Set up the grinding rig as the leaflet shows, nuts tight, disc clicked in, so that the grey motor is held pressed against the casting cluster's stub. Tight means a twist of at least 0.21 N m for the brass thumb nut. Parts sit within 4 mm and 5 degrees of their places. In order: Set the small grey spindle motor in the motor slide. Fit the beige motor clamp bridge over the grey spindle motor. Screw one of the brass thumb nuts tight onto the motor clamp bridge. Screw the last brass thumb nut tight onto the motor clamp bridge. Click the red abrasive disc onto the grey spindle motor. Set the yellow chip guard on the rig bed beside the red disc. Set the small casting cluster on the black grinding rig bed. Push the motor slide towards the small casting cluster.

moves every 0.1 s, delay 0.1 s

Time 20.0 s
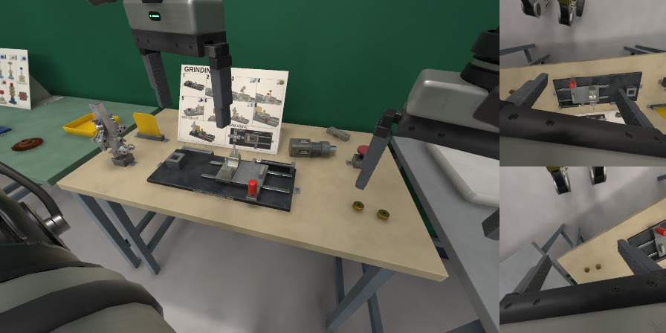C539 R549546287500600500417500556110e604508243 L480533319500600500417500555110e411487298 E534539

hold
E490503
E465510
E432519
E403526
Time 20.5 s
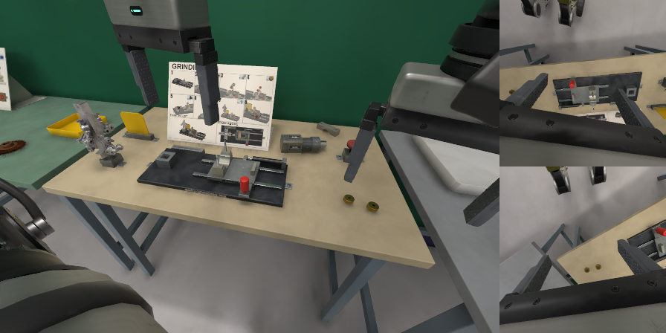C540 R544545290500600500413500549110e602508251 L472533317500600500413500549110e406487291 E529541

E387531
E389530
E410525
E444515
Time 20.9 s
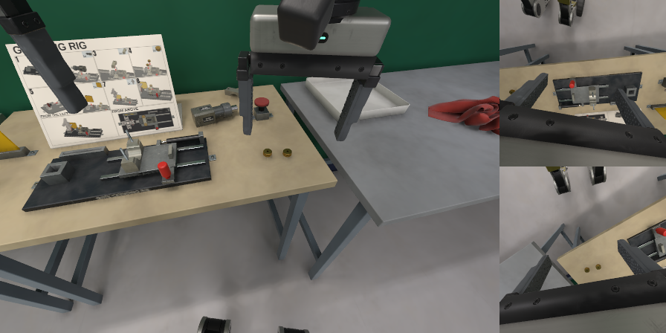C547 R511542304500600500400500504110e581505295 L435530296500600500400500504110e388484242 E503548

hold
hold
hold
hold
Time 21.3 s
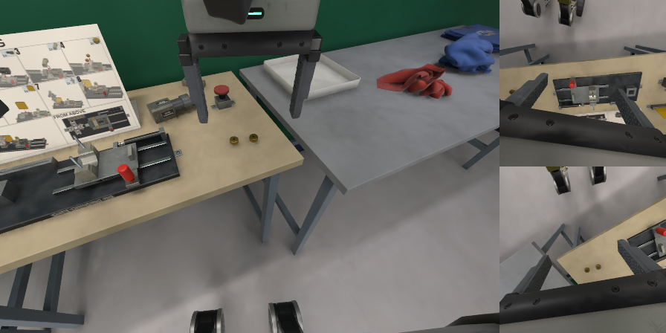C550 R501542305500600500400500491110e571504306 L427529287500600500400500490110e387483227 E495550

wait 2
B501500501
B506500508
B516500521
B527501536
R499501502 B537502549
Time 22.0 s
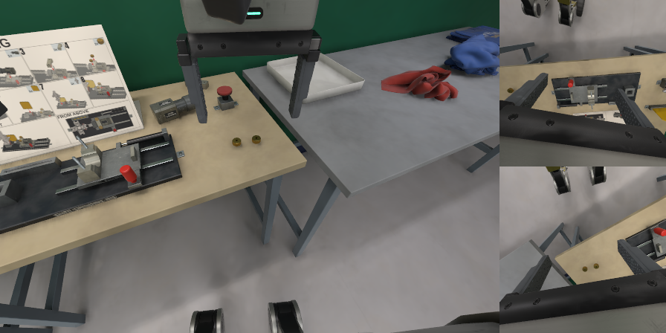C549 R501542305500600500400500490110e571504307 L427529287500600500400500490110e387484227 E495550

L499501500 B545502559
B550503567
R499500501 L499500500 B553503571
B553504571
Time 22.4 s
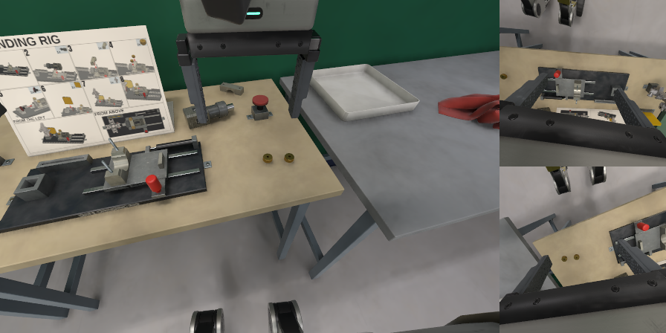C550 R501542305500600500400500490110e571504306 L427529286500600500400500490110e387484227 E495550

B550503567
R500500499 B545503561
B538502552
B530501540
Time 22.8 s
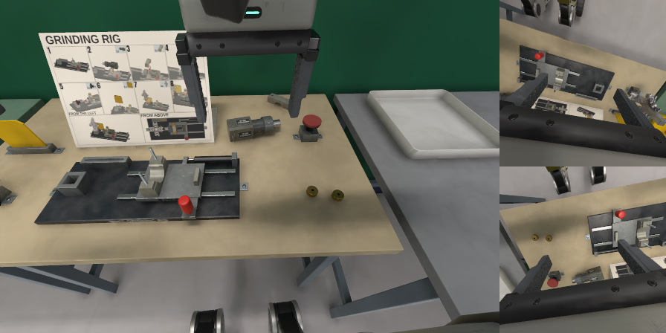C550 R501542305500600500400500490110e568504310 L427529286500600500400500490110e387484226 E495550

L501500500 B519501526
B508500511
R501499498
L501499499
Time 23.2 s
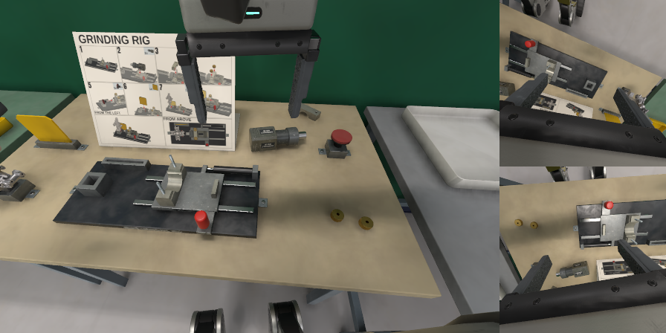C550 R501542305500600500400500491110e571504306 L427529287500600500400500490110e387483227 E495550

hold
hold
hold
hold
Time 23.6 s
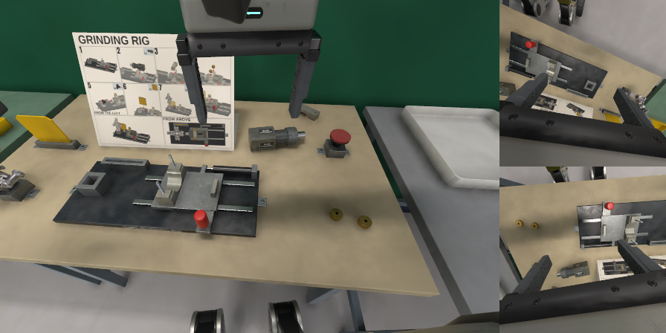C550 R501542305500600500400500490110e571504306 L427529287500600500400500490110e387483227 E495550

R501504504500510500470e504492496 L494504502500491500460
R502508509500521500500e506489494 L486508505500480500460
R503512515500533500500e506494496 L477512508500468500460
R504516519500542500500e507499498 L471516511500459500463
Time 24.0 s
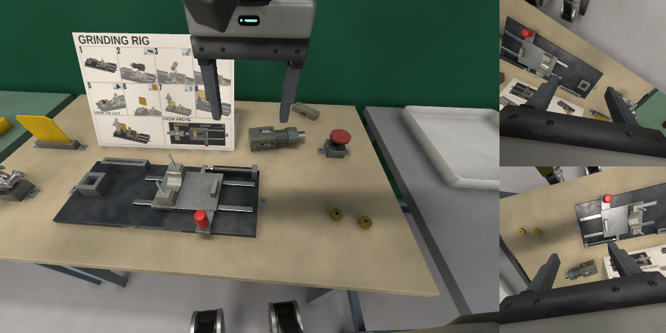C550 R501544308500600500401500512080e572501305 L423531288500600500405500470068e387484226 E495550

R505518521500546500500 L468518512500454500500
R505518520500547500500 L466518512500452500500
R505518520500548500500 L466518512500452500500
R505518521500548500500 L467518513500452501500
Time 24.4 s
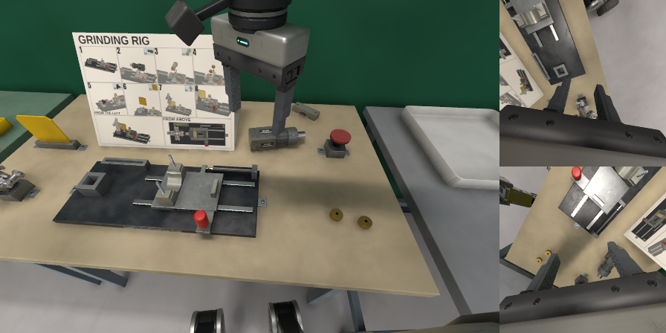C550 R504552317501600500432501574080e574502305 L408539293501600500447500415040e386486225 E495550

R505518521501547500500 L468518512500453501500e505493504
R505518520501547500500 L469516511500456501500
R505518520500548500500 L476512508500466501500
R505519521500548501500 L484509506501477500500
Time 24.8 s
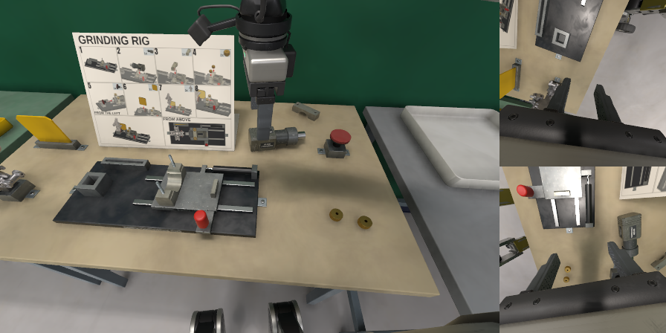C550 R505559325501600500489500599080e575504305 L396546298500600500506500400040e387484227 E495550

R505518520500547500500 L492504503501489500500
R505518520500547500500 L498501501500497500500
R504518520501547500500
R505518520501548500500
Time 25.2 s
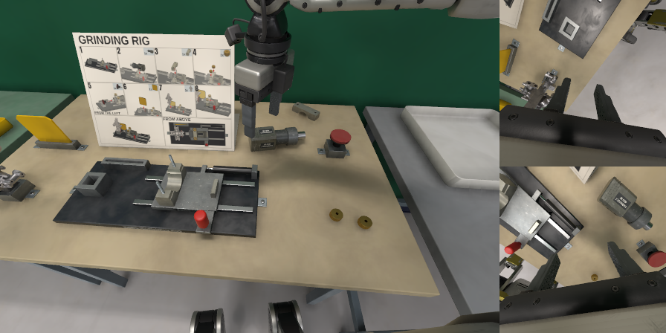C550 R508568335500600499565500576080e574506306 L391549300500600500527500404040e387484228 E495550

R505518520500548500500
R505518521500547500500
R504518521500547500500
R505518520500547500500
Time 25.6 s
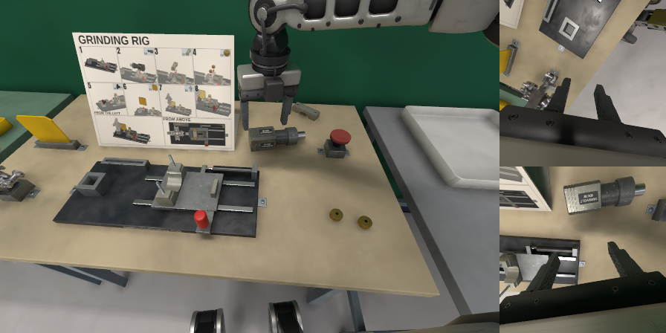C550 R510575343500600500598500522080e572509308 L391548300500600500527500404040e387484228 E495550

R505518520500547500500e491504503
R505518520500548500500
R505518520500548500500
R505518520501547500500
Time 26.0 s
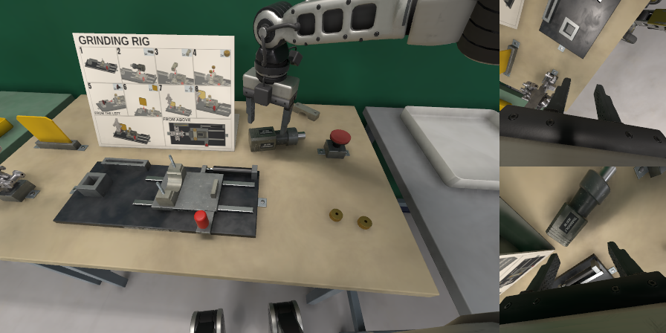C550 R512584353500600499583500444080e568512309 L392549300500600500527500404040e387484228 E495550

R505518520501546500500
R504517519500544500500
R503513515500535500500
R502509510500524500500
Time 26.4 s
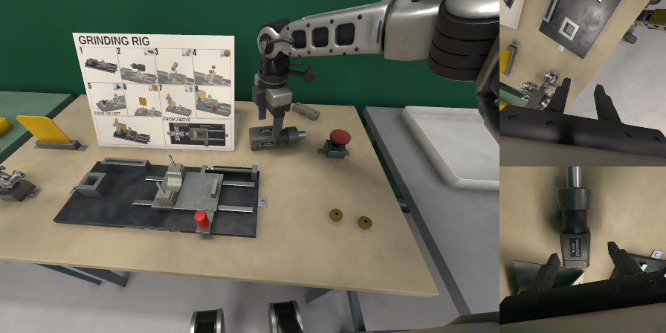C550 R514592361500600500529500404080e563517311 L392549300500600500527500404040e387484228 E495550

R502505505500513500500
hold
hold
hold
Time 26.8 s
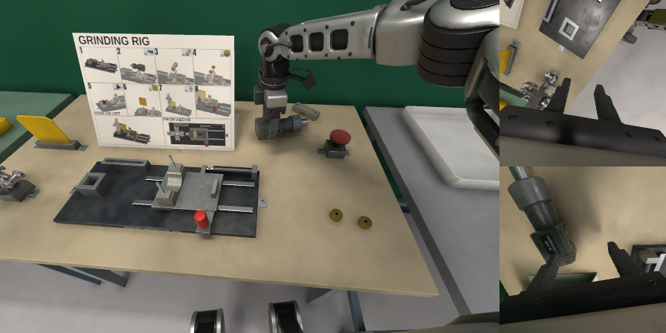C550 R515594363500600500513500401080e561519311 L392549300500600500527500404040e387484228 E495550

hold
R500489493
R501478484
R502466475
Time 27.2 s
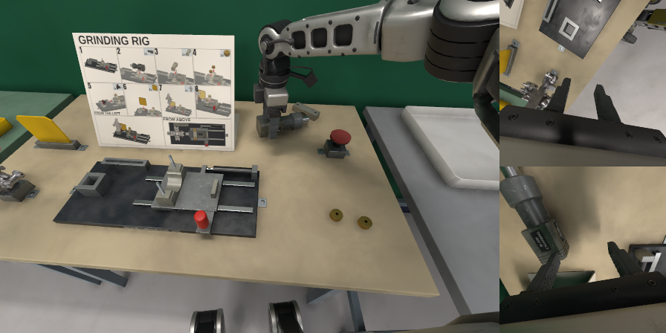C550 R515592362500600500513500401080e562518311 L392549300500600500527500404040e387484228 E495550

R503460469
R503464473
R502475481
R501488491
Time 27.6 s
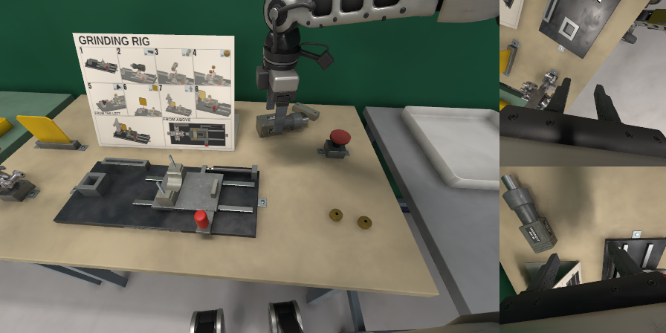C550 R516575350500600501513501401080e571506307 L392549300500600500527500404040e387484228 E495550

hold
R500500500
hold
hold
B499500506
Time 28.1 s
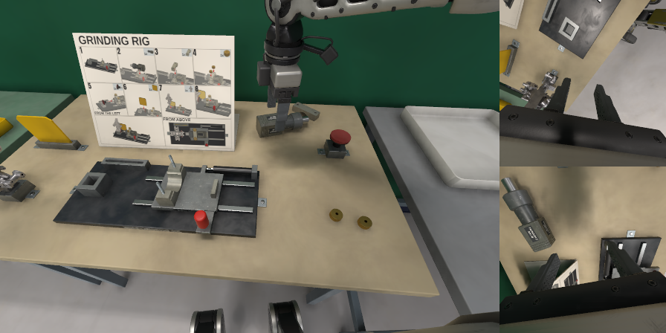C550 R516574348500600500513500401080e573504306 L392549300500600500527500404040e387484228 E495550

B499500517
B500500530
R499500500 L499500499 B501500541
B500500551
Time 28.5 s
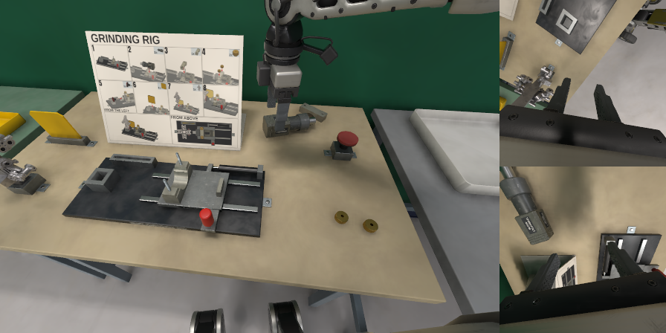C550 R516574348500600500514500401080e571504307 L391549300500600500527500404040e387484227 E495550

R499500500 L499500499 B500500560
B500500567
R499500500 B500500571
B500500574
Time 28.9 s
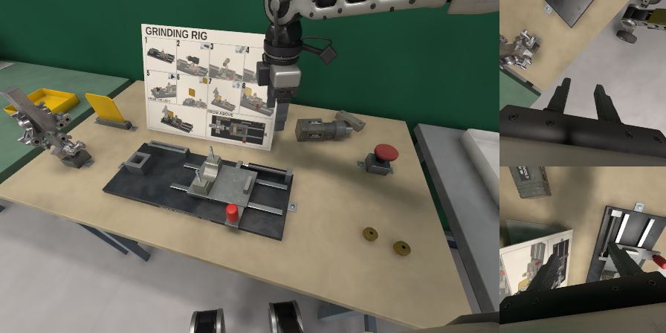C550 R516574348500600500514500401080e572504306 L391549299500600500527500404040e387484228 E495550

L500500499 B500500576
B500500575
B500500572
B500500567
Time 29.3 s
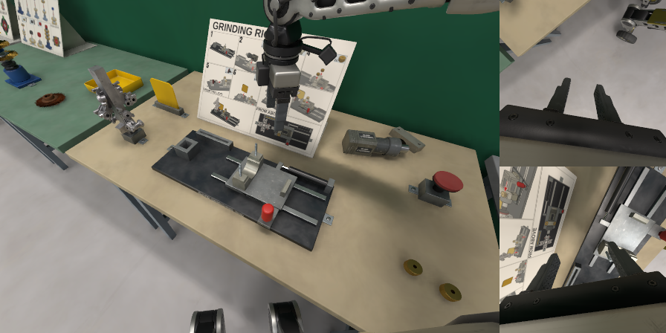C550 R516574348500600500513500401080e572504306 L391549299500600500527500404040e387484228 E495550

B500500560
B500500551
L501500501 B500500542
R501500500 B500500531
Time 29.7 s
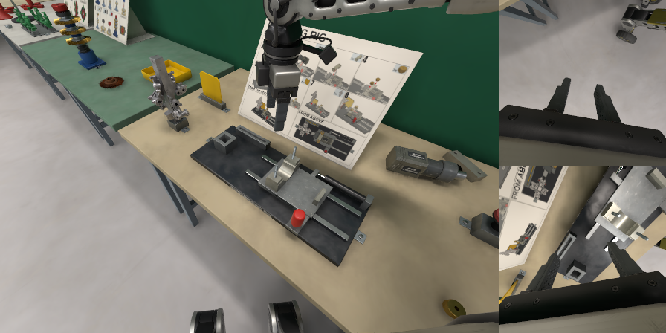C550 R516574348500600500513500401080e572504306 L391549299501600500527500404040e387484228 E495550

B500500518
R501500500 B500500507
R501500500 L501500501
R501500500
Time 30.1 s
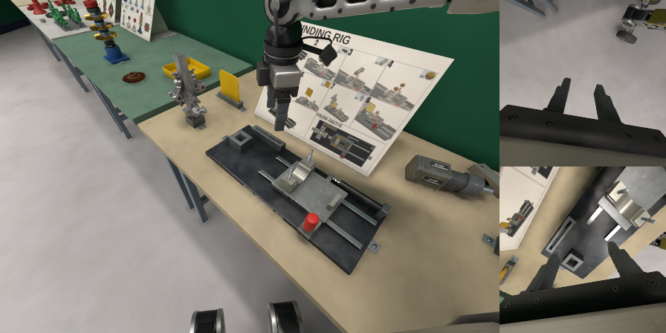C550 R516574348500600500513500401080e572504306 L391549299500600500527500404040e387484228 E495550

hold
hold
R501499499
R509497493500501500500
R519494485500503500500
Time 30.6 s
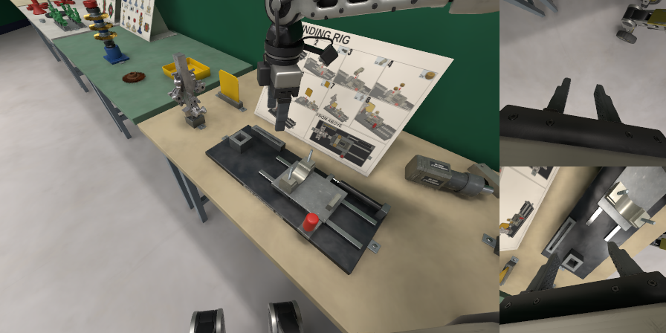C550 R516573348500600500513500401080e573504306 L392549299500600500527500404040e387484228 E495550

R532492477500506500500
R544492471500508500500
R552498470500511500500
R555505472499513500500
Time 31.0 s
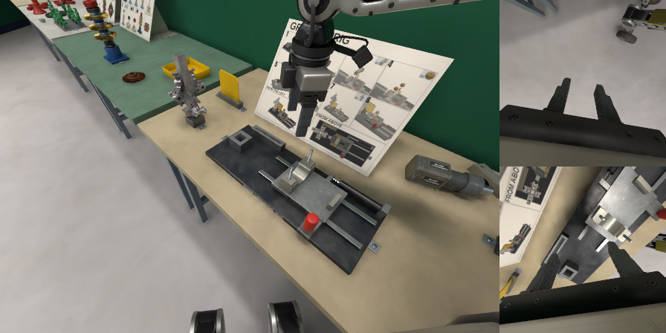C550 R527571341500600500507500400080e588500299 L392549299500600500527500404040e387484228 E495550

R557510474499514500500
R558513476499514499500
R557515476499514499500e544527461
R557515476499514499500e543537456
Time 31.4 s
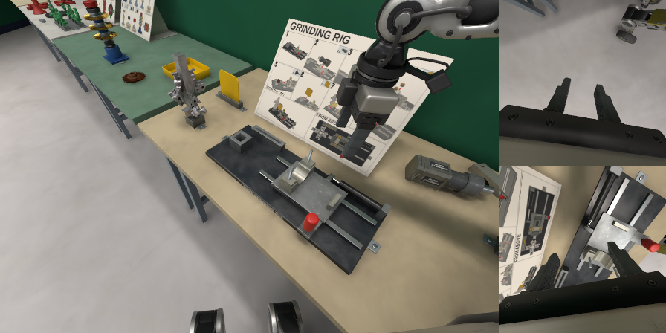C550 R554574327499600500485500401080e610505283 L392549299500600500527500404040e387484228 E495550

R558515477500514499500e537539452
R559515478500514499500e529539450
R560516483499513499500
R561516491499511499500
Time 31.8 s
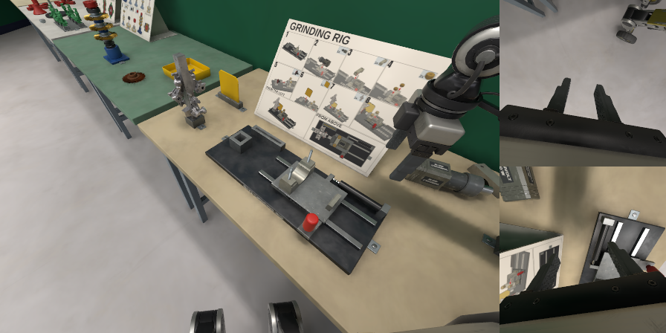C550 R579581317500600501465500406080e626521263 L392549300500600500527500404040e387484228 E495550

R560517504
R558517516500503499500
R554517525
R547516529
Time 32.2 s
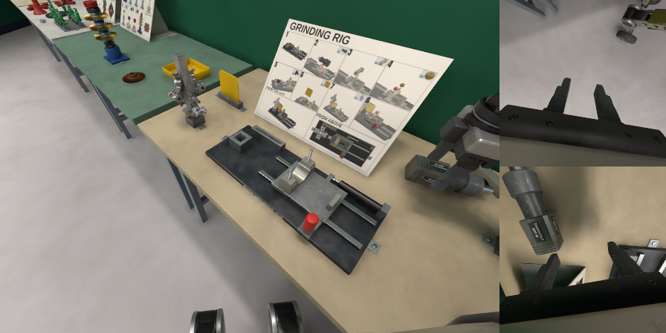C550 R604588319500600500455500411080e630529251 L392549299500600500527500404040e387484228 E495550

R534512526
R522508520
R511504511
hold
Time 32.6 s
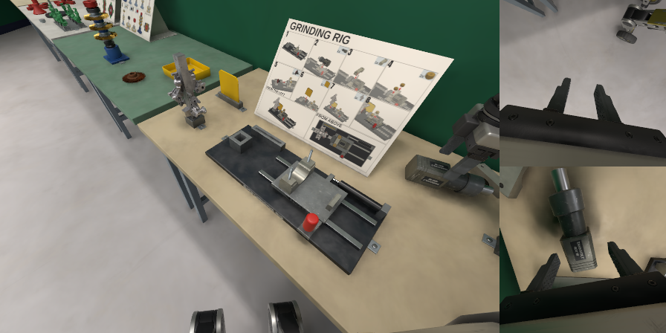C550 R620593329500600500454500411080e628527258 L392549299500600500527500404040e387484228 E495550

R501500501
R500500500500500500500
R500502500
R500512500
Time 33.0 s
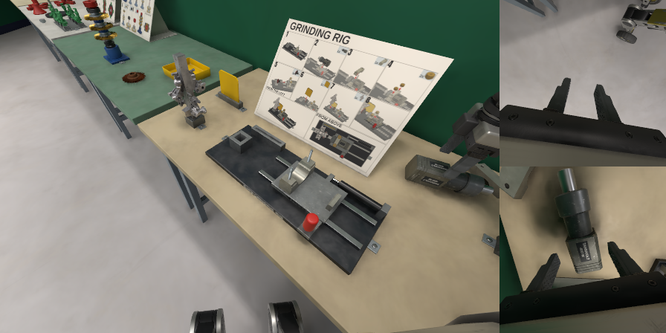C550 R621594330500600500454500411080e628527259 L392549299500600500527500404040e387484228 E495550

R501523500
R501527499
R500524499500499500500
R500521500
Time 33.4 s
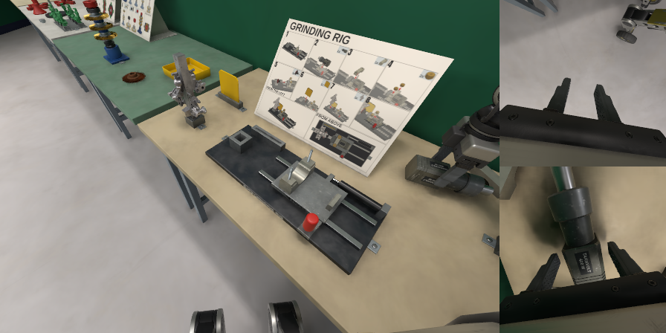C550 R621603330500600500455500411080e627527261 L392549299500600500527500404040e387484228 E495550

R500517500
R500510500
hold
R500500500
